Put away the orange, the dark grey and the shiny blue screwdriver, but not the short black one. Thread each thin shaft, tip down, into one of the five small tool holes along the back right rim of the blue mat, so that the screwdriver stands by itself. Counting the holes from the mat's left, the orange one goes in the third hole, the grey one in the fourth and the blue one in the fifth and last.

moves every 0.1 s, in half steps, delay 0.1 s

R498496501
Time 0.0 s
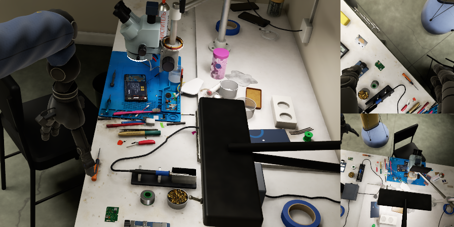C538 R454718489501600500430501571153t500408677i515590678m485590678e417597394

hold
hold
R496498500
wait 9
R497498499
R498498496
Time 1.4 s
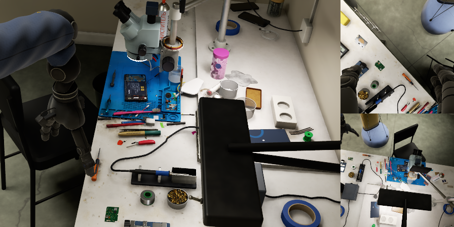C538 R454718489501600500430501571153t500408677i515590678m485590678e417597394

R498498496
R498498496
R498500496
R498502495502500499500
R499502494
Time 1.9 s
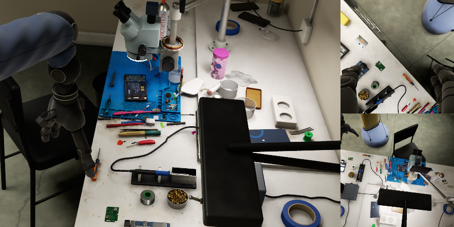C538 R454718488501600500430501571153t500408677i515590678m485590678e416598393

R499500494
R499502494501500502500
R499502494
R499504492502500499500
R499504492502500499500
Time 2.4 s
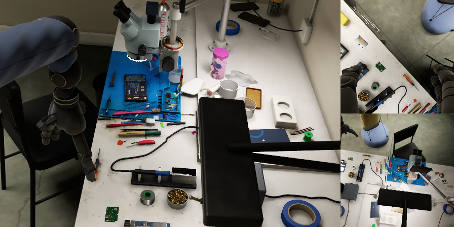C538 R455720486500600501430499571153t500408677i515590678m485590678e415601390

R499504492
R499504494503500501500e495520489
R499506494e494522487
R499506494503498501500e494522487
R497508493e497524488
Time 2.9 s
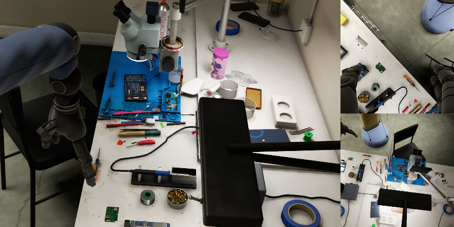C538 R455722484499600503430497571153t500408677i515590678m485590678e413604387

R498510495502498499500e495520489
R498510495502498499500e495520489
R498510495503498501500e496524491
R497510497503498501500e495520489
R497512497503498501500e497524493
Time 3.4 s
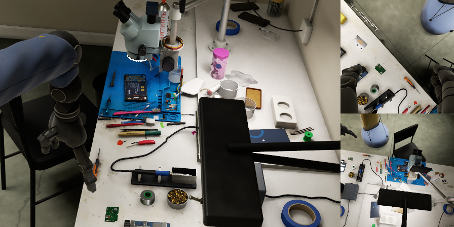C538 R455725483499600505428495570153t500408677i515590678m485590678e412609384

R497512499503498501500e496524491
R497512499503498501500e499526494
R496514500503496501500e500526496
R496514502503496501500e501524497
R495516504503496501500e500528496
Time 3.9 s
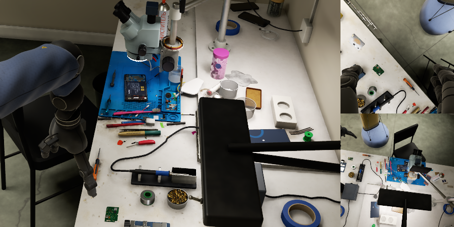C538 R455729482497600508427493568153t500408677i515590678m485590678e411615382

R496512506503496501500e501524497
R495514509503496501500e501522497
R495516509503494501500e501524497
R495516509504494500500e499526498
R496516511504494500500e501524497
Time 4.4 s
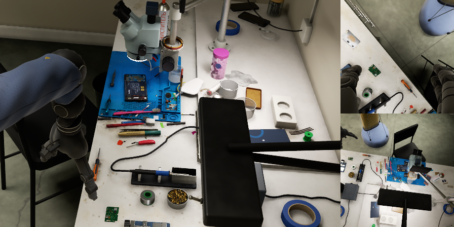C538 R455734484495599510424490564153t500408677i515590678m485590678e412622382

R497514512503494501500e506524504
R495514513503494501500e508522508
R493518514503494501500e506526504
R497514517504492500500e507524506
R495514518503492501500
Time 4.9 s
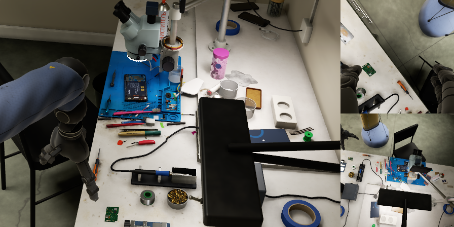C538 R454739487493599513421487560153t500408677i515590678m485590678e413628382

R496514519503492501500
R496514519503492501500
R496514521502492499500
R496512521502492499500
R496510521502490499500
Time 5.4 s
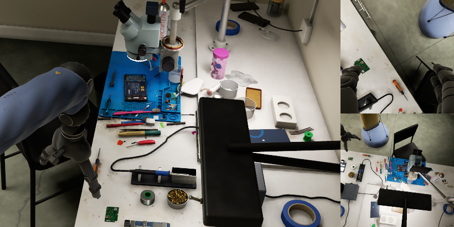C538 R454744492492599514417485553153t500408677i515590678m485590678e415634385

R497510523502490499500
R498510525502490499500
R498508525502490499500
R498506525502490499500
R499506522502490499500e513506514
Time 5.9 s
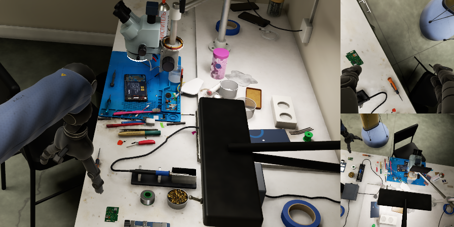C538 R454747499490598515412484545153t500408677i515590678m485590678e419640389

R499506522501490497500e516494517
R501504526501490497500
R500506529501488497500e521498523
R504504529501488497500e519498524
R504502529501486497500e519496524
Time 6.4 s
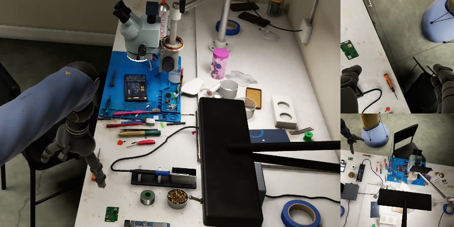C538 R454749504490598515409485538153t500408677i515590678m485590678e422642393

R504498529500486496500e520496526
R503498527498488496500e517500523
R503498521499490498500e516498521
R504498518499490498500e512496517
R505496517500490496500e512498517
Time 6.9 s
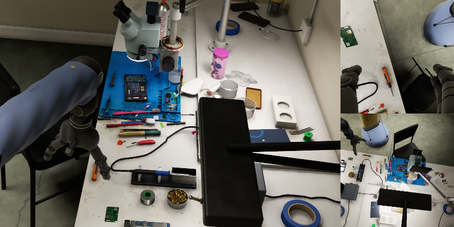C538 R455750510491599514405487528153t500408677i515590678m485590678e426641399

R505496515498490496500e512496517
R505496515498492496500e512492517
R507492516498492496500e513492518
R506492515498492496500e513492518
R506494513498492496500e513494518
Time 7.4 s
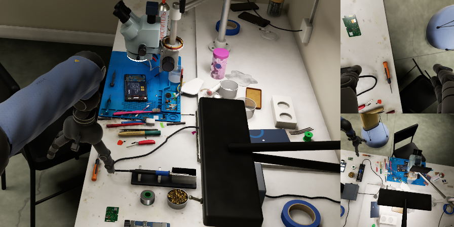C538 R458749514492599513403490520153t500408677i515590678m485590678e430639404

R505494511498492496500e508494514
R505492511498492496500e508490512
R507490510498492496500e508490514
R507492510498494496500e508492514
R505492507498494496500e510490513
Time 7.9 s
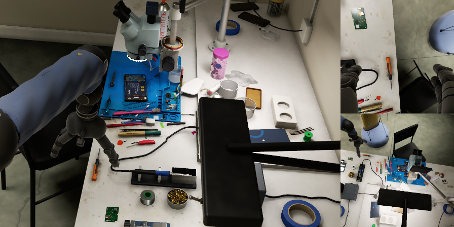C538 R460748517495599511401493513153t500408677i515590678m485590678e432637408

R507490506498494496500
R507490506498494496500
R507492506498496496500
R505492507498496496500
R504492505497496497500e508486512
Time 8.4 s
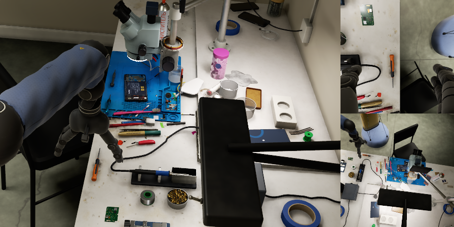C538 R463747519497600509400496508153t500408677i515590678m485590678e434635411

R504490505497496497500e508482514
R506490504499496498500e505486507
R505492502499496498500e502492505
R503492501499496498500
R501492502
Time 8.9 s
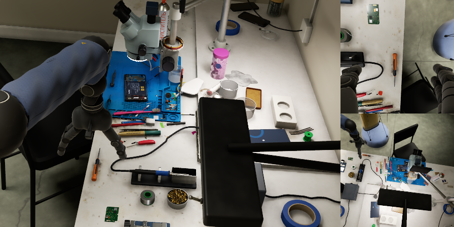C538 R465745520498600507400498504153t500408677i515590678m485590678e435631414

R501494502499498498500
R501494502
R501494502499498498500
R501494502499498498500e502492505
hold
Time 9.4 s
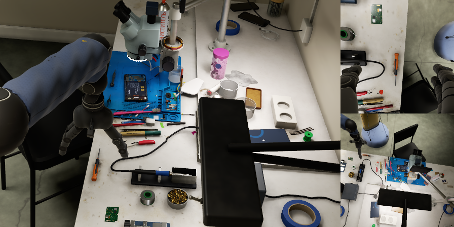C538 R466744520499600507400499502153t500408677i515590678m485590678e436631414

hold
hold
hold
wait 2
R496494500
R496492500
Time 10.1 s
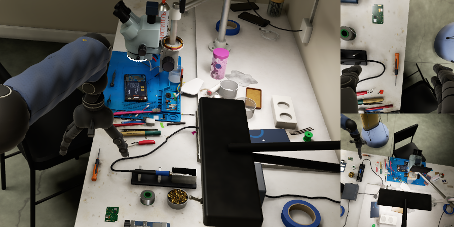C538 R466744520500600506400500502153t500408677i515590678m485590678e436630415

R496494500
hold
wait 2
Rt500506500i500494500m500494500
Rt500512500i500488500m500488500
Rt500511500i500489500m500489500
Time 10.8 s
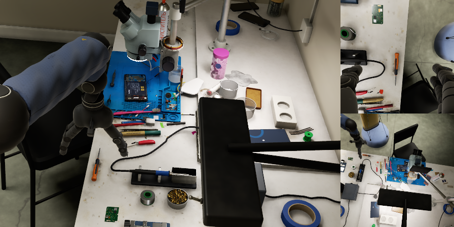C538 R466744520500600506400500502152t500412677i515586679m485586679e436630415

Rt500509499i500490499m500490499
Rt500507499i500490499m500490499
Rt500506500i500489500m500489500
Rt500506500i500488500m500488500
Rt500507500i500488500m500488500
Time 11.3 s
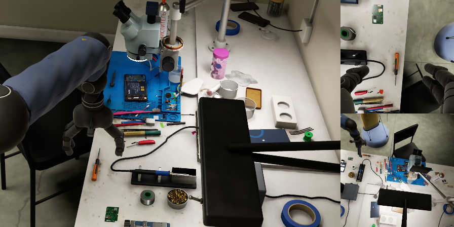C538 R466744520500600506400500502120t500426677i515568678m485568678e436630415

Rt500508500i500488500m500488500
Rt500508500i500488500m500488500
Rt500508500i500488500m500488500
Rt500509500i500488495m500488495
Rt500509500i500488490m500488490
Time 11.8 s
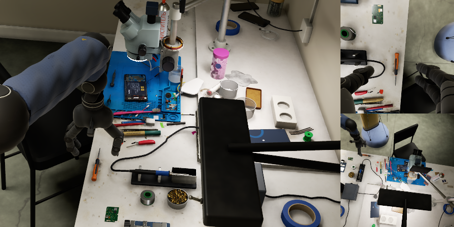C538 R466744520500600506400500502090t500438677i515550678m485550678e436630415

Rt500510500i500487483m500487483
Rt500509500i500489487m500489487
Rt500512493i500489492m500489492
Rt500512488i500490498m500490498
Rt500512484i500494499m500494499
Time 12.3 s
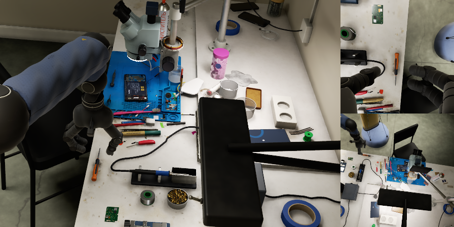C538 R466744520500600506400500502054t500455673i515530660m485530660e436630415

Rt500512488i500495500m500495500
Rt500509493i500496500m500496500
Rt500507498
Rt500505500
Rt500505500
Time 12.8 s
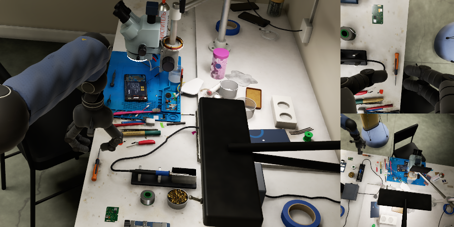C538 R466744520500600506400500502030t500470658i515523660m485523660e436630415

hold
hold
Ri500498499m500498499
Rt500504498i500496498m500496498
R496496502t500501500i500499500m500499500
R497496503t500501501i500502501m500502501
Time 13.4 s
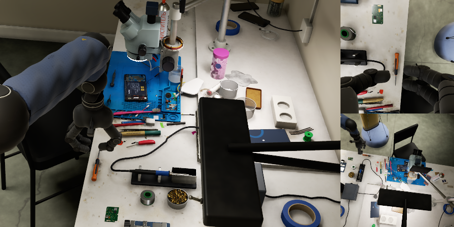C538 R466744520500600506400500502022t500476658i515520659m485520659e436630415

R497498503
R497500503
R497506503
R497510503
R497516503
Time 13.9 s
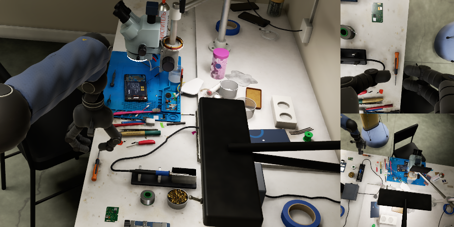C538 R466745521500600506400500502024t500476659i515523660m485523660e436630416

R497520503
R497522503499500498500
R497522503
R497524503
R498524505500500500500
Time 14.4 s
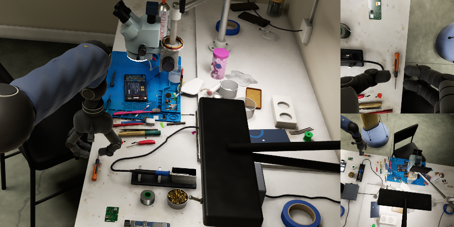C538 R466752522500600506400500502024t500476659i515523660m485523660e438632418

R498522505
R497522503
R496524502
R496524502
R498522501
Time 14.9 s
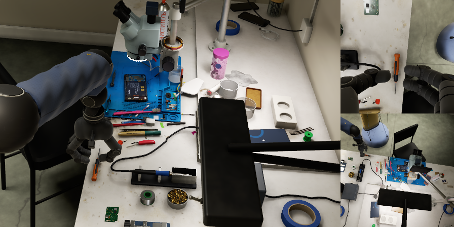C538 R466759523500600506400500501024t500476659i515523660m485523660e439634420

R498520501e506502508
R498514501
R496508502
R496502500
R497502499
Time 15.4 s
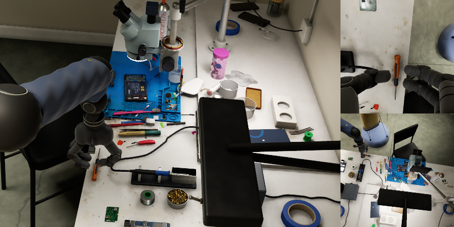C538 R466763523500600506400500502024t500476659i515523660m485523660e439634422

R497498499
hold
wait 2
R499500503
R501506506500498500500
R500514509
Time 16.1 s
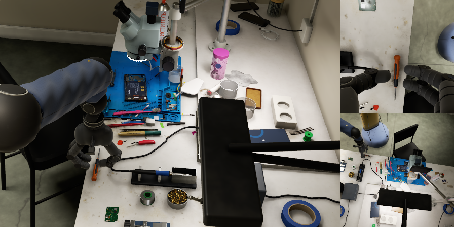C538 R466764523500600506400500502024t500476659i515523660m485523660e440635422

R500520509
R499524507
R500526504
R498528501
R498524501
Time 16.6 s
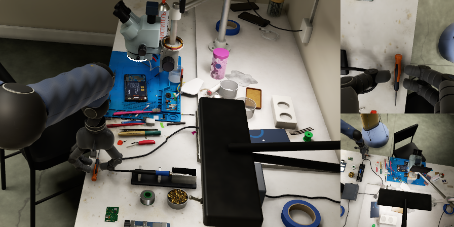C538 R466770525500600506400500501024t500476659i515523660m485523660e441637426

R496518502
R496510502
hold
hold
Rt500505500i500496501m500495500
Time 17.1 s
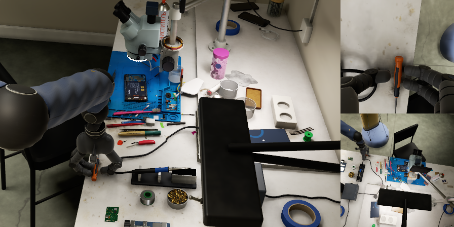C538 R466774526500600506400500501024t500476659i515522659m485523660e442638427

hold
Ri500496501m500495500
Rt500503500i500496501m500495500
Rt500503500i500496501m500495500
Ri500496501m500495500
